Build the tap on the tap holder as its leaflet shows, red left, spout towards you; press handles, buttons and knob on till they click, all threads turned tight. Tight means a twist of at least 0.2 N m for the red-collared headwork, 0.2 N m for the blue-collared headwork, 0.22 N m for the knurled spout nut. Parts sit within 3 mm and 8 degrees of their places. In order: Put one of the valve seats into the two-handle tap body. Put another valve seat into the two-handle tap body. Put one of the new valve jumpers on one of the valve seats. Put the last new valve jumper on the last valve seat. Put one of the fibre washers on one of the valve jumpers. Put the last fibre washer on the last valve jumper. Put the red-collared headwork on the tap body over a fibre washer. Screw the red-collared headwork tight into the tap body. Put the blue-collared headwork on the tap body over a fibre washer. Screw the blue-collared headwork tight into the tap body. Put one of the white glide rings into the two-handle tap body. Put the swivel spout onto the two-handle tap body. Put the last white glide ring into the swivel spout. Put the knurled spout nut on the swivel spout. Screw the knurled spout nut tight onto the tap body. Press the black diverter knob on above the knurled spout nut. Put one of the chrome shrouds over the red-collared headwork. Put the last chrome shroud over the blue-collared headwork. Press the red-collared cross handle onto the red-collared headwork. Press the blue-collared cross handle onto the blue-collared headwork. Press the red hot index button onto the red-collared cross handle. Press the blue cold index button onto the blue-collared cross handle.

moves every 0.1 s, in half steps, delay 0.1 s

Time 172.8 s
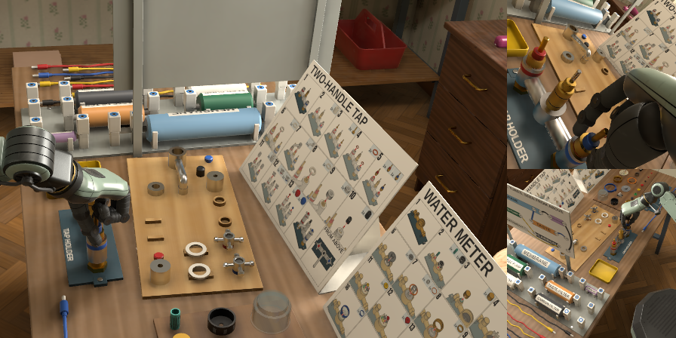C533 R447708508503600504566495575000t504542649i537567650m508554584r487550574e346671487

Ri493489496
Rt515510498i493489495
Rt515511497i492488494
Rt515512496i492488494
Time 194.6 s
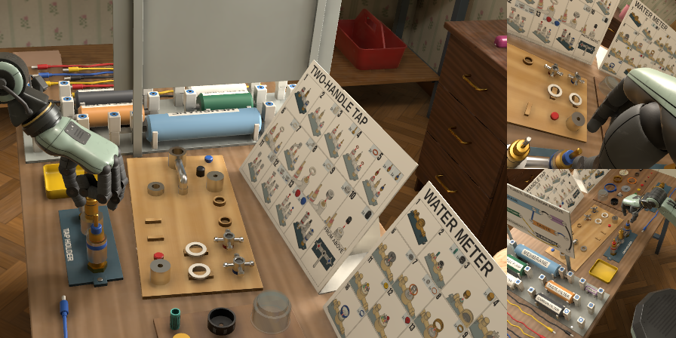C533 R447693509505600499599495486021t519528648i520584650m508552590r487548580e339671482

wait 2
Rt500498501i500503501m500500501
Rt500489502i501513502m499501514
Rt500475502i504526502m498519542
Rt501466499i508533499m498547555
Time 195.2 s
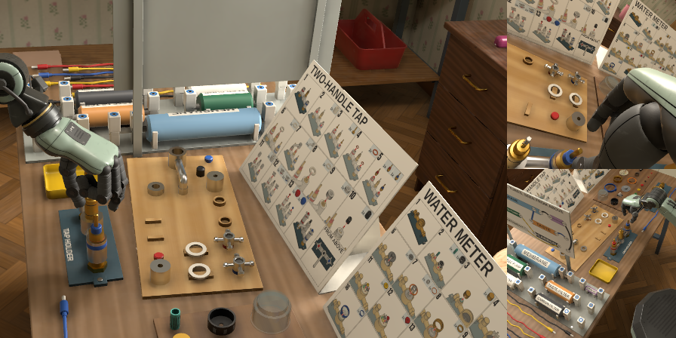C533 R447693509505600499599495486026t519525649i521588651m507552593r487548580e339671482

Rt501470497i505526498m500564543
Ri507516497m502551519
Rt500492498m503532503
Rm502514500
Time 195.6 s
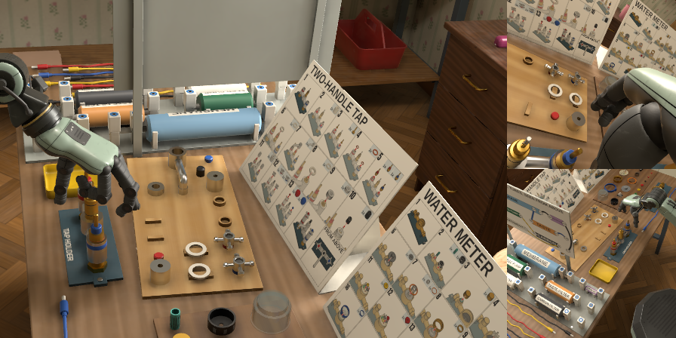C533 R447693509505600499599495486109t520490648i528623650m507612650r487548580e339671482

hold
R500498500t500504501i500499500m500498500
R503488499500496500500t500505502m499500500
R508476501500490500500t500511503i500498501m500497501r500500499
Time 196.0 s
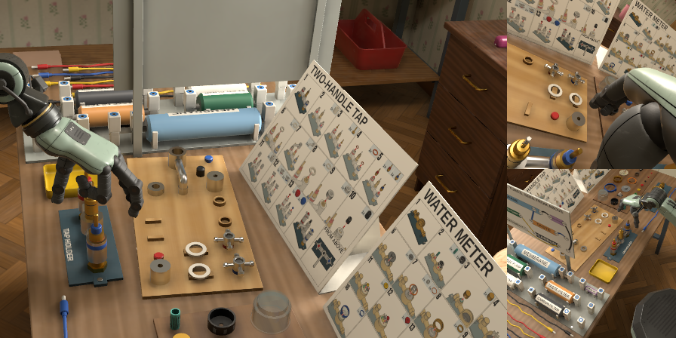C533 R447693509505600499599495486115t519488647i531623650m508625650r487548580e339671482

R525478508500482500500t500504501i500501499m500498500r500500501
R542488513499472502500t500503500i500500499m500496500r500500501
R550500514499466502500t500501499i500498499m500497499r500500501
R550508514499466502500t500502499i500496499m500496499
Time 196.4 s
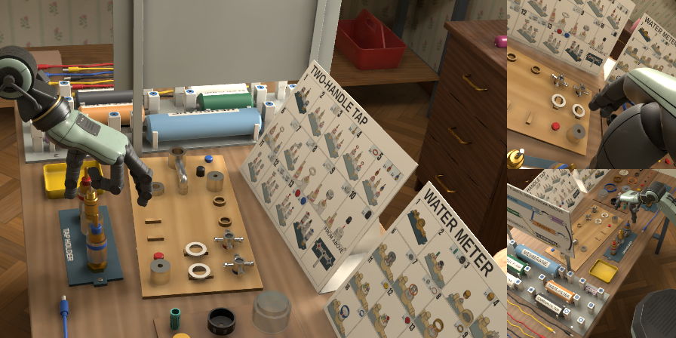C533 R452689510505600499600495501106t520495649i531620650m508621650r487548580e345671485

R547512513500468500500t500503500i500496500m500495500
R543514511500466500500t500504500i500495500m500494500
R540518512500466500500t500505500i500494500m500494500
R539520511500466500500m500495500
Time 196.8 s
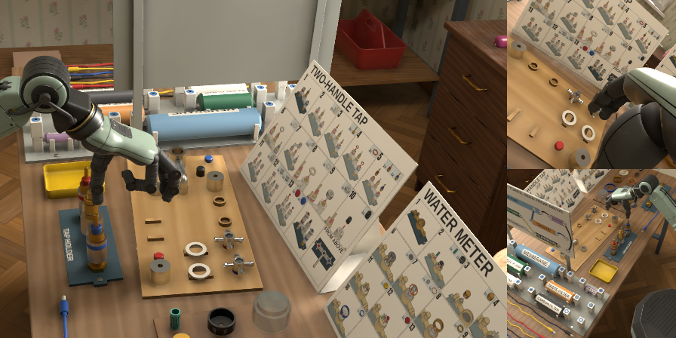C533 R463691513504600500596497527098t520499649i530615650m508616650r487548580e356671487

R537520511500468500500t500504500i500495500m500495500
R537518511500468500500i500498500m500498500r500500499
R537520511500466500500t500513501i500493501m500493500r500500497
R535522510500466500500t500501500i500497500m500498500r500500499
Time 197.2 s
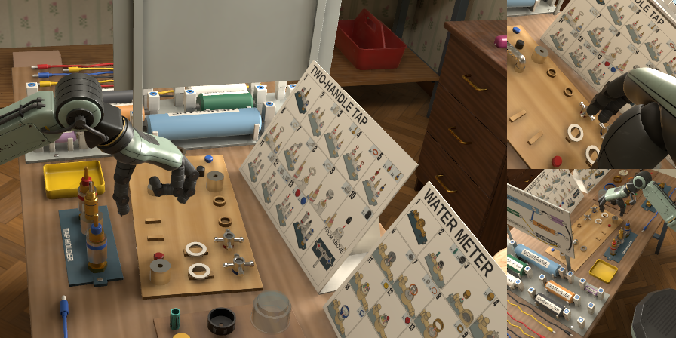C533 R472696516503600500584498554086t520504649i530608650m508610650r487548580e369669488

R535524510500468500500t500502499i500495500m500495500r500500501
R535526510499468502500t500500499i500497499m500495500
R535528510499466502500i500495500r500500501
R535528510500466500500t500505500i500495500m500495500
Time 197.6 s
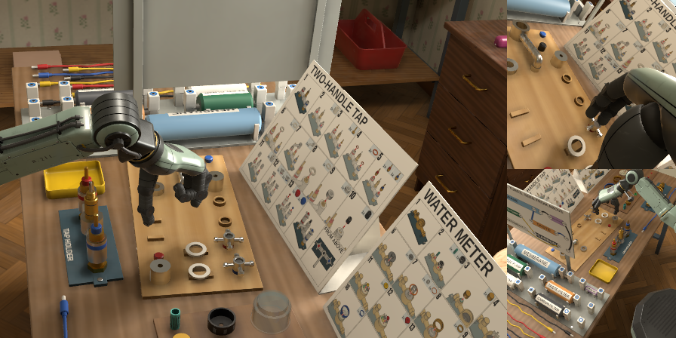C533 R480702519502600500567499574075t520509649i530602650m508603650r487548580e382666488

R535532510500466500500t500505500i500495500m500495500
R533536509500468500500t500505500i500495500m500495500
R529540508500468500500t500505500i500495500m500495500
R525542508500470500500t500504500i500495500m500495500
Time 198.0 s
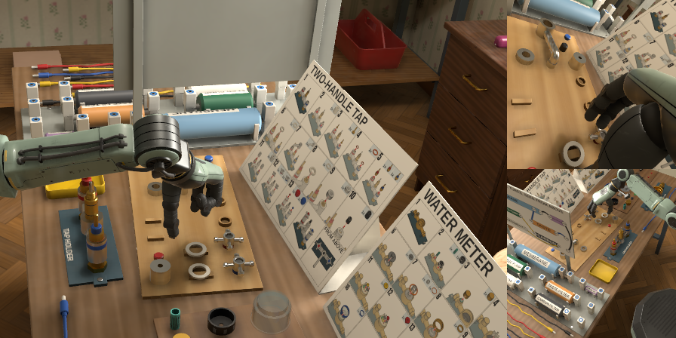C533 R488710521501600500545500589064t520514649i530596650m508597650r487548580e395661488

R517536505500476500500t500504500i500495500m500495500
R510528502500484500500t500504500m500496500
R502516501500492500500t500504500
Rt500506500i500497500m500497500r500500499
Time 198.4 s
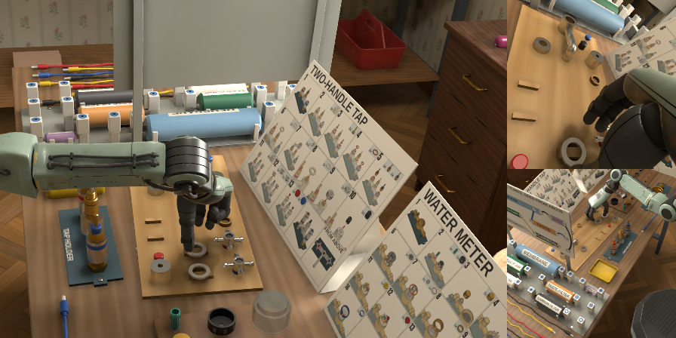C533 R491718522500600500529500596053t520519649i530591650m508592650r487548580e401657488

Rt500499500i501500500m500499500r500500499
Rt500501500i501500500r500501500
Rr500500501
R500510500t500501500i500501500
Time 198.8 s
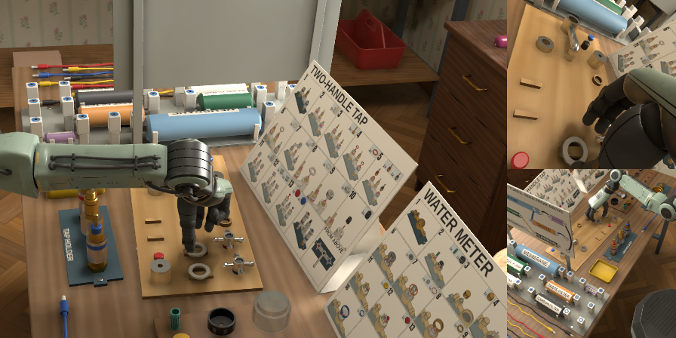C533 R491718522501600500529500596050t520521649i531590650m508590650r487549579e401657488

R500522500
R500528500
R500526500t500501500i500499500m500499500
R500520500t500504500i500495500m500496500
